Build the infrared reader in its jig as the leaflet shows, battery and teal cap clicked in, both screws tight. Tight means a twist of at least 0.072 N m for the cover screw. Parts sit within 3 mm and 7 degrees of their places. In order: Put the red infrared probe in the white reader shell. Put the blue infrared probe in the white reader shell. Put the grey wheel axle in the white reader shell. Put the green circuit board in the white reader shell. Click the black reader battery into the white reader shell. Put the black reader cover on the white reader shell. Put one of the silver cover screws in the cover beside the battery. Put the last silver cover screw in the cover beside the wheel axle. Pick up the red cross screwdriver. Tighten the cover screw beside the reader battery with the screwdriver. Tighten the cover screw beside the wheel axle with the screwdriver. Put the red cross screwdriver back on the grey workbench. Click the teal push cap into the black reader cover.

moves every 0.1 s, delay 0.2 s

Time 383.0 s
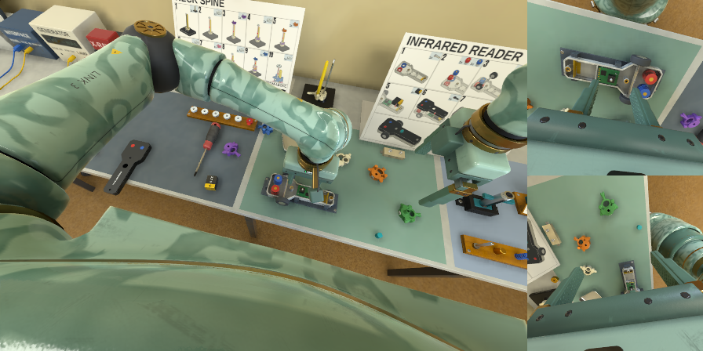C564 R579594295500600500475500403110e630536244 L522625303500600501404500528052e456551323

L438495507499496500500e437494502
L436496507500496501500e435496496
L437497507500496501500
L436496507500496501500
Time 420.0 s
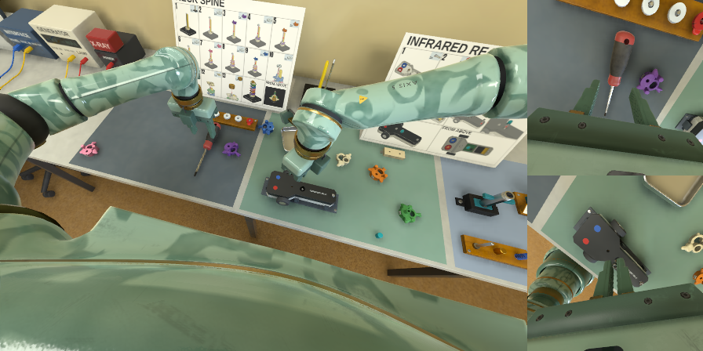C564 R519620306500600500568500573008e585534290 L453628346500600499597500475049e395566304

hold
hold
R500500500
R500501500
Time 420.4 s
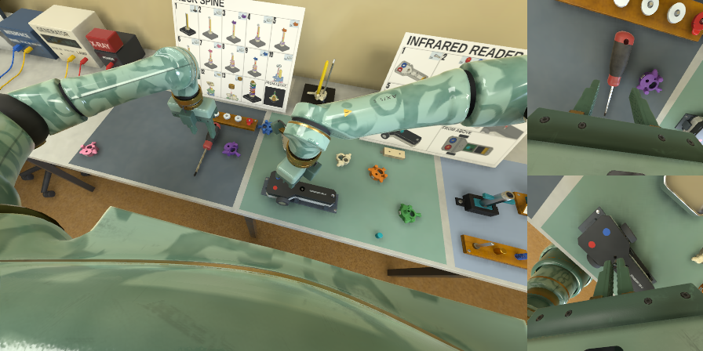C564 R518625306500600500565500576008e582538292 L453628346500600500597500475049e395566304

R500505500
R499508499
hold
hold
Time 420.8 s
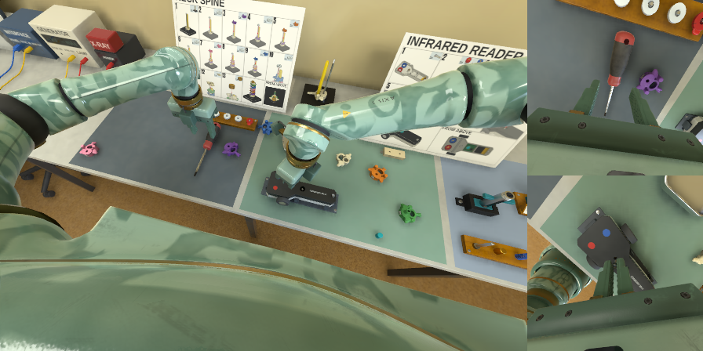C564 R518626306500600500565500576008e582539292 L453628346500600500597500475049e395566304

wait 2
R500500500
R501501500
R501502500
R501504499
